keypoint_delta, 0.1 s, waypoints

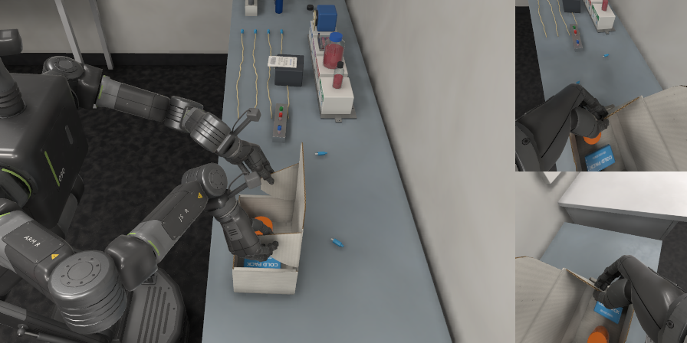R 35 810 561, 59 71 38, 11 40 -91, 4, tips 14 36 124, 20 53 125, 4 55 126, -13 53 123, -28 49 109. L 36 810 757, 60 70 -39, -10 -41 -90, 3, tips 15 -36 124, 20 -52 126, 3 -55 125, -13 -53 122, -27 -49 109. Base. Camera 1018, 0 72 69, 100 0 0

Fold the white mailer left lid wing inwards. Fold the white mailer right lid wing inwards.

R480518506515487496516483504t504514496i500495498m500490496r501497499l500500500 L480519497515488504515483496t502487496i500510496m501506498r500501500l499499500 B500499500
